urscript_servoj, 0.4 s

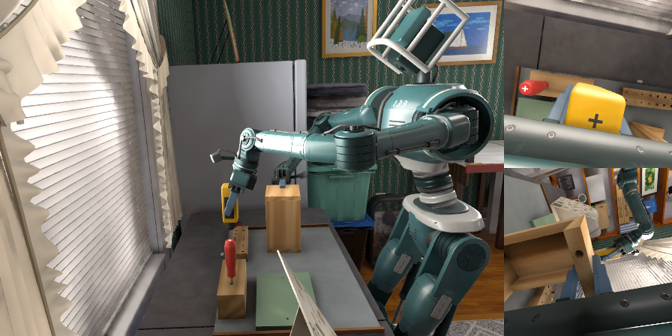R joints 71 56 -114 83 19 63 -47, 446 -168 956, 9 100 0, 0 0 100, 15. L joints 85 27 -88 76 70 -74 46, 625 134 1000, 37 -3 -93, -8 -100 0, 42. Torso joints 445. Base. Camera 555 1122 1351, 0 -97 -23, -100 1 -4
servoj([1.2417, 0.9820, -1.9950, 1.4448, 0.3290, 1.1007, -0.8224]) # right
rq_move(221) # right
servoj([1.4893, 0.4703, -1.5280, 1.3214, 1.2229, -1.2869, 0.8110]) # left
rq_move(158) # left
set_torso([0.445])
set_base([0.000, 0.000, 0.0000])

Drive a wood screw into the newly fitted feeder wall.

servoj([1.2340, 0.9779, -1.9943, 1.4368, 0.3325, 1.1034, -0.8271]) # right
rq_move(255) # right
servoj([1.4619, 0.1722, -1.5301, 1.0974, 1.2101, -1.2548, 0.7431]) # left
rq_move(182) # left
set_torso([0.448])
set_base([0.000, 0.000, -0.0004])
